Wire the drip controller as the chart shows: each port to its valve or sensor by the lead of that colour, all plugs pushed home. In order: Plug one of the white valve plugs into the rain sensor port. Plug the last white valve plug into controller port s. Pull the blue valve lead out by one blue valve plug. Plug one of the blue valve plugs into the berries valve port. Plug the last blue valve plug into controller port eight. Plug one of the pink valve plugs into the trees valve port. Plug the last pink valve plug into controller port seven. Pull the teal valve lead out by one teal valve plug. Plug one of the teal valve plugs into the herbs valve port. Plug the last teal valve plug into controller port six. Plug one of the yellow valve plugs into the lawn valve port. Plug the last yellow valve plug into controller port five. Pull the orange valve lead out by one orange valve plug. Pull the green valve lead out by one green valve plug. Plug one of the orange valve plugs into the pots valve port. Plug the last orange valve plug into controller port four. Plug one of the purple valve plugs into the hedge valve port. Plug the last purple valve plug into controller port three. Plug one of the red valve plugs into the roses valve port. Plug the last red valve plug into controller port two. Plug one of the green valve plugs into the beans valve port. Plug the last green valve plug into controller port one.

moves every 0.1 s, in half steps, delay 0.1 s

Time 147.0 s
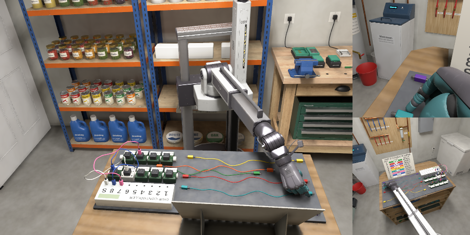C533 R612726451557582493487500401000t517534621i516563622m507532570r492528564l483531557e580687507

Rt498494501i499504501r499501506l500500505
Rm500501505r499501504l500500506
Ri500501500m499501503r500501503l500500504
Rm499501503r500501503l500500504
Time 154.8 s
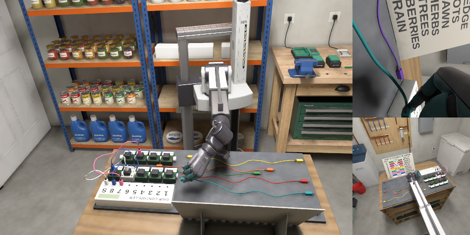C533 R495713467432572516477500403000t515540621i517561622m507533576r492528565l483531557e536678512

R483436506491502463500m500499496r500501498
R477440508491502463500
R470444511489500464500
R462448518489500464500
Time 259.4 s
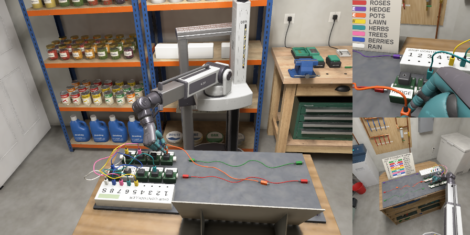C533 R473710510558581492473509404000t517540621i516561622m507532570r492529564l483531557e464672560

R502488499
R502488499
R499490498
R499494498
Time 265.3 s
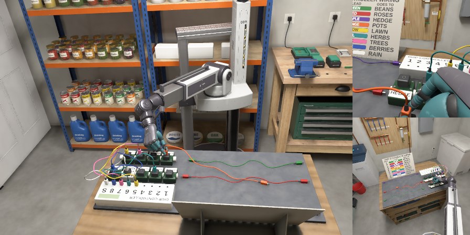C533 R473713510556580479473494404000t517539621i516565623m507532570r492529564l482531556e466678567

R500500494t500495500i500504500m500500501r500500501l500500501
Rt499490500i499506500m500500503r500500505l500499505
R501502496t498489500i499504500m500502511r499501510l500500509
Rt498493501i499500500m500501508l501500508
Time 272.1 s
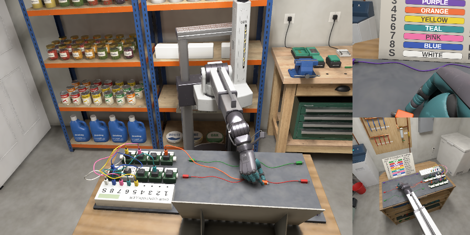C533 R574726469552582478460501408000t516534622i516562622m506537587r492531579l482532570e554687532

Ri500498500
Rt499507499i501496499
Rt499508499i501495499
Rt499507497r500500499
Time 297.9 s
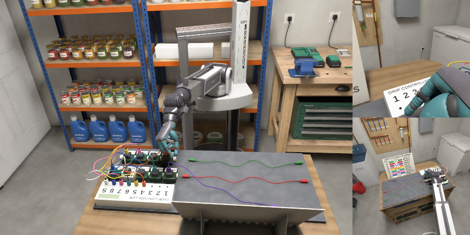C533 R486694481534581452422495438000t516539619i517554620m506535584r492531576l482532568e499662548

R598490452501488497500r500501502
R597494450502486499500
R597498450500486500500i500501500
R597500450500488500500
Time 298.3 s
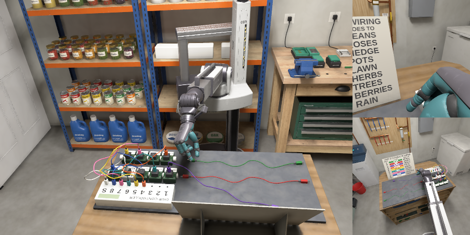C533 R507691472538581456427497432005t515530621i515565623m506536586r492532578l482532570e513659539

R597502450501488497500
R596504448501486497500
R596508448502486499500
R597512450500488500500
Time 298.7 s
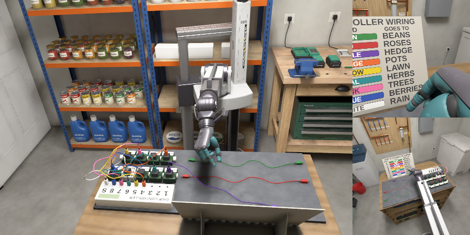C533 R525691463541581459433498426006t515530622i515565623m506536586r492532578l482532570e527659529

R595518451500488500500
R593526452502488499500
R589536453501488497500
R586548454499488498500
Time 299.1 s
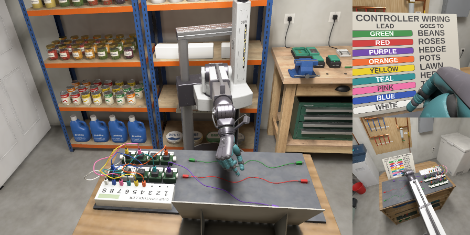C533 R548695452545582465441498420006t515530622i515565623m506536586r492532578l482532570e541661518

R577562460500488500500
R566572464502488499500
R551578471501488497500
R539576478499488498500
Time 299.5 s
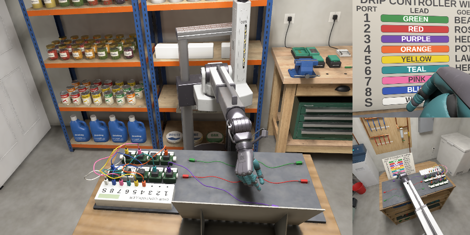C533 R565708443548582470448499415006t515530622i515565623m506536586r492532578l482532570e552671509

R524560485500490500500
R514540491502492499500
R507520495
R501506497500498500500
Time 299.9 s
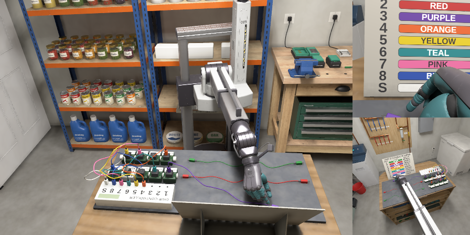C533 R572721440551582474454500411006t515530622i515565623m506536586r492532578l482532570e555682504

hold
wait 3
R498500501
hold
hold
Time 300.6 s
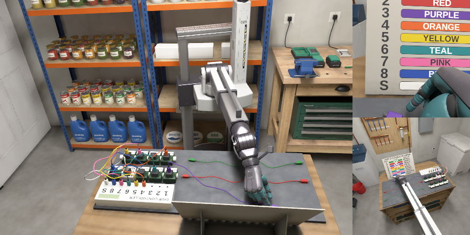C533 R572722440551582475455500411006t515530622i515565623m506536586r492532578l482532570e555683504

R497498499
hold
hold
R503504497
R508506493
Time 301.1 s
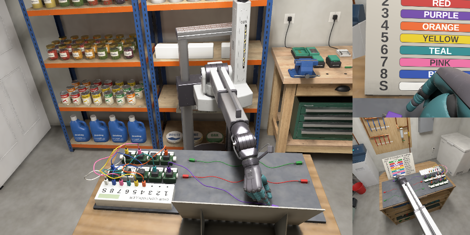C533 R572721440551582475455500411006t515530622i515565623m506536586r492532578l482532570e555683504

R513510489
R515512488500498500500
R513516489
R510516492
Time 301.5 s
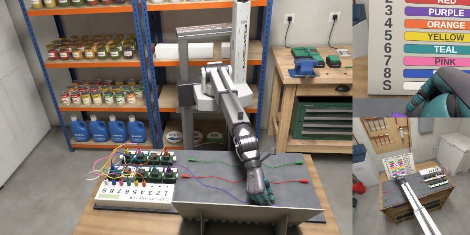C533 R574723438551582475456500410006t515530622i515565623m506536586r492532578l482532570e557684502

R505514496
R501510497500498500500
hold
hold
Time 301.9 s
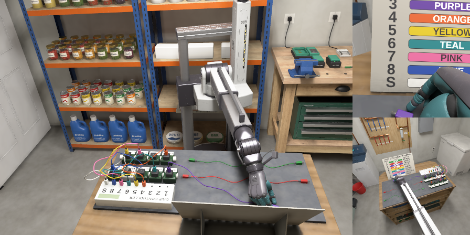C533 R576726437551582475456500410006t515530622i515565623m506536586r492532578l482532570e558687501

hold
Rt500503500
Rt500505500i500499500
hold
Rt500505500
Rt499504500i500498500
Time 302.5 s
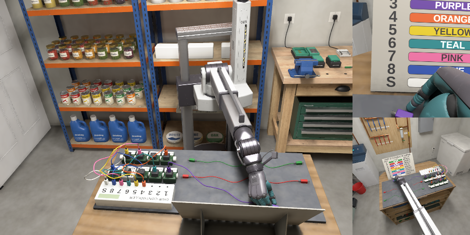C533 R576726437551582476457500410003t516532622i515565623m506536586r492532578l482532570e558687501

Rt499504500i500496499
Rt499504500
Rt499505500i500497500
Rt499501499i499506501
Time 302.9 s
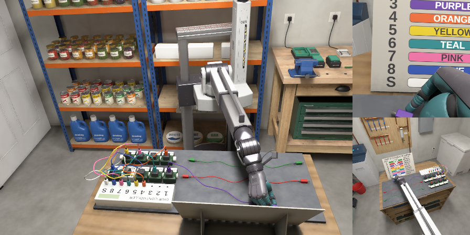C533 R576726437551582476457500410000t516535622i516562622m506536586r492532578l482532570e558687501

Rt501514494i501492498m500500498r500499498l501500499
Rt503526486i504477492m500498496r500499496l501499496
Rt504531484i506469488m500498496l502499496
Rt503522490i504478493m500498496r500499496l502499496
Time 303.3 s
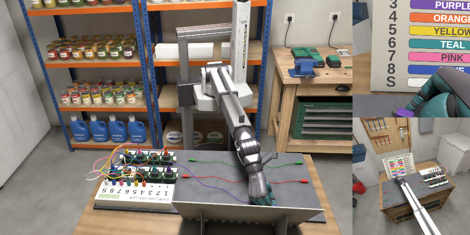C533 R576727437551582476457500410000t516539621i516562622m506536585r492531577l482532569e558687501

Rt501515494i502485496m501498496r500499496l502500496
Rm501498496r500499496l501499496
Rm500499496r500499496l501499496
Rt501515494m500499496r500499496l500499496
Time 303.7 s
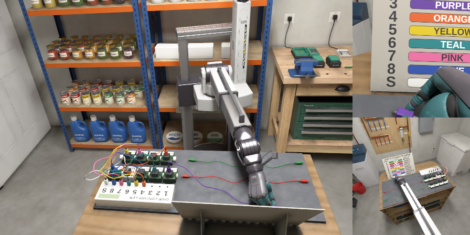C533 R576727437551582476457500410000t516540621i516563622m507534582r492530572l484531563e558687501

hold
Rt502515494m500499496r500499496
Rm500499496r500499496l500501498
R498498501
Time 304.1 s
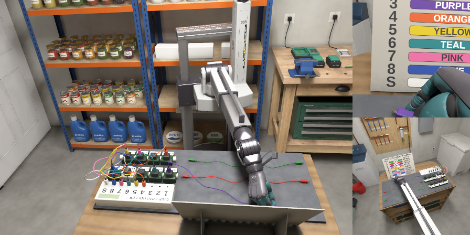C533 R576727437551582476457500410000t515540621i516563622m506533578r492529569l483530559e558687501

R495484504m500499496r500500496
R489466506m501499496
R481436513501500504500
R477410519503500509500m500500497r500501497
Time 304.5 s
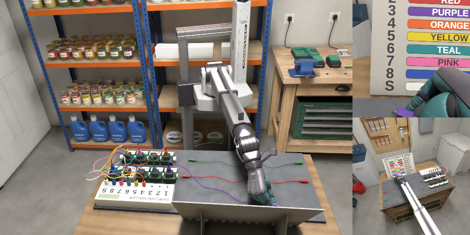C533 R574722438551582476457500410000t515540621i516563622m507532573r492528565l483531557e557684501

R476394521507498514500
R473392520509498518500t502518492i503480494m500500498
R471392521507498521500t503522490i504476492
R470394523507498521500t504525487i505473490
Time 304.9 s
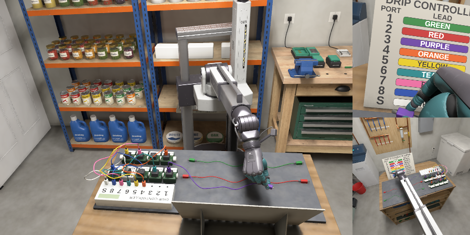C533 R569700443542589479457499410000t515540621i516563622m507532571r492529564l483531557e556664504

R467398527509498520500t505528485i506470488
R461402529509498520500t505531482i507466485
R455406533510498522500t505532481i507465485
R448410540508498523500
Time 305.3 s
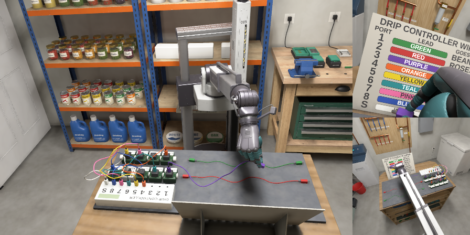C533 R561679449528595485459498409000t516540621i516562622m507532570r492529564l483531557e554643507

R443418544507498521500
R438424548509498520500
R434432552510496522500
R429438555510496522500
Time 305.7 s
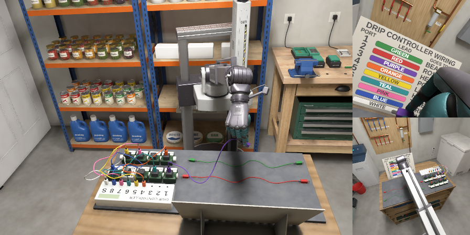C533 R550664457516598490460497408000t516540621i516561622m507532570r492529564l483531557e550625512

R425446559509498520500
R424454561509498520500
R421462563510498522500
R421468563510498522500
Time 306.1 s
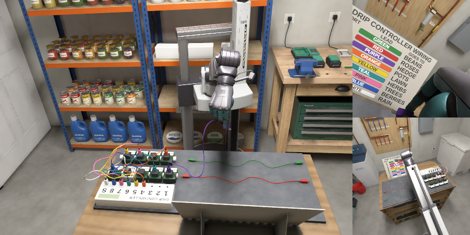C533 R532651471499600497463497407000t516540621i516561622m507532570r492529564l483531557e542614521

R417472564510498522500
R417476564510498522500
R414478563508498523500
R414480561508498523500
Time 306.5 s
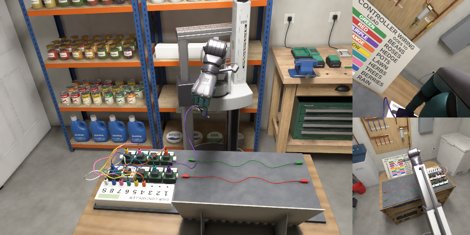C533 R515645485484599502465497406000t516540621i516561622m507532570r492529564l483531557e533609531

R410482558510500522500
R409488554510500522500
R407492548510498522500
R404494545509498520500
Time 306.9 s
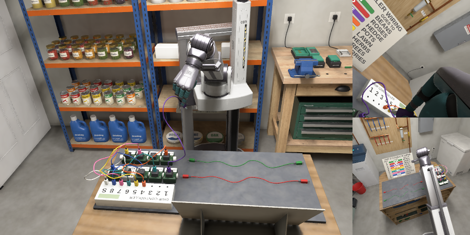C533 R495642497469595508466497406000t516540621i516561622m507532570r492529564l483531557e523607540

R402500540509498520500
R400508534508498523500
R398516524508498523500
R396520518508500523500
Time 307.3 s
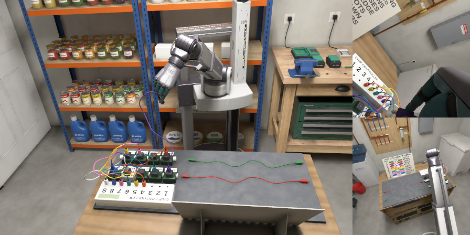C533 R474642506455588513468497405000t516540621i516561622m507532570r492529564l483531557e511609546

R396530508508498523500
R399538496508498523500
R405546483507498521500
R413554470507498521500
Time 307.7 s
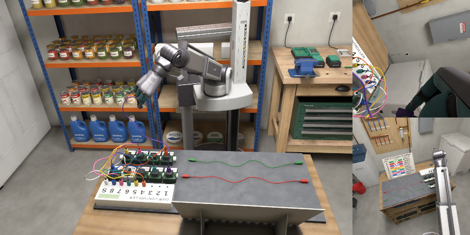C533 R452648507442580517470498405000t516540621i516561622m507532570r492529564l483531557e497617546

R429564451508498523500
R447572434508498523500
R470574422508498523500
R490574412507498521500
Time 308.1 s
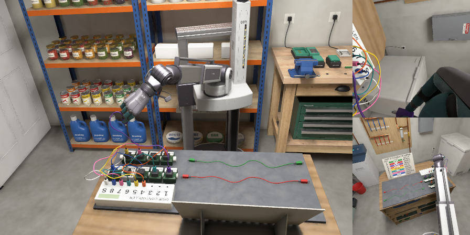C533 R437661497431569521471500404000t516540621i516561622m507532570r492529564l483531557e488630537

R507574408507496519500t506533480i507466485
R518572408504496516500
R528570411
R538568416
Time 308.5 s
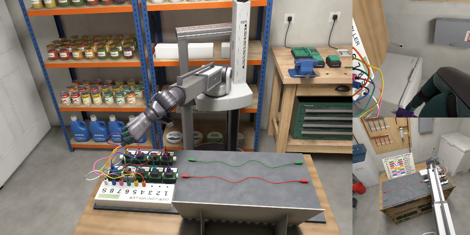C533 R438676479422559523473501404000t516540621i516562622m507532570r492529564l483531557e491647519

R555566427500500500500
R570562441t505531482i506468486l501500500
R581562458t504525487i505474491m500500499
R580568475t505528484i506471488
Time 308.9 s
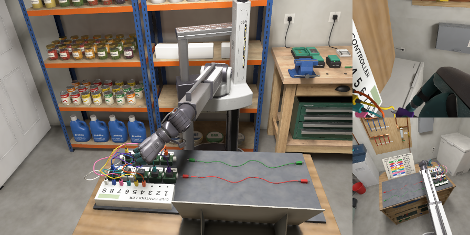C533 R450689465422558523472501404000t516540621i516562622m507532570r492529564l483531556e500659505

R562574488t505531481i506468486
R537580497t506533480i507466485
R516568503t505533480
R506546504t505529483i506469487r499500499
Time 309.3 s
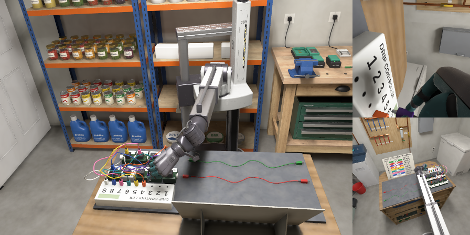C533 R461705463422558523472500404000t516540621i516562622m507532569r493529564l483531556e511672503

R501522504i506470488
Rt503521490i504478493
R500502500t502515494i502485496
Rt502514494
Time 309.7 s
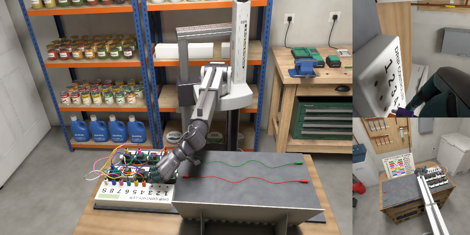C533 R462709463422558522473500404000t516541621i517562622m507532569r492529564l483531556e512678504

hold
Rt502515493l500500501
hold
hold
R500504500501500502500
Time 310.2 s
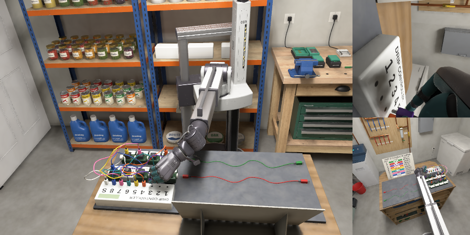C533 R462709463422559522473500404000t516540621i516562622m507532569r492529564l482531556e512678504

R501510502
R503510501501500502500
R500508500
R499508498
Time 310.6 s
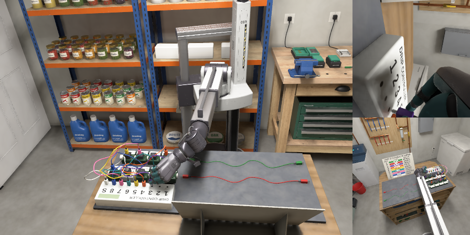C533 R462711464421557523473500404000t516540621i516562622m507532569r492529564l482531556e513680504

R500508500
R500508500
R500506500
R498508501t502516493i502483495
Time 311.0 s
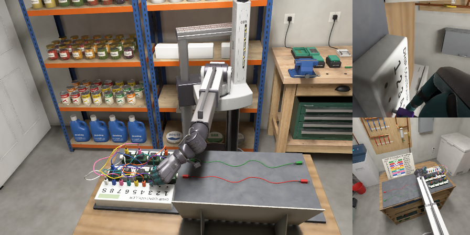C533 R462713464421557523473500404000t516540621i516562622m507532569r492529564l482531556e513681504

R498508501t503520491i503479494m500500501
Rt504523488i504475491
R498506501t505526486i505471489
Rt505529484i505468487
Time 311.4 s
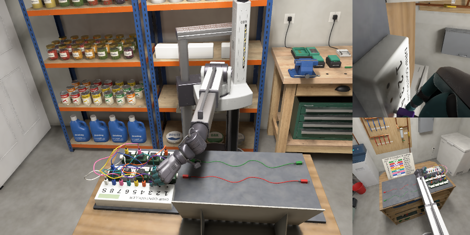C533 R462713464421557522473500404000t515541621i519563623m507532570r492529564l482531556e513682504

Rt506530482i502463483
Rt508530482
Ri506464484
hold
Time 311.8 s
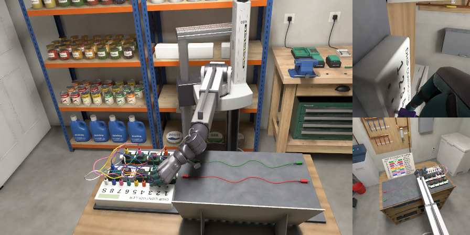C533 R462713464421557522473500404000t514542621i516563622m507532570r492529564l482531556e513682504

hold
hold
hold
hold
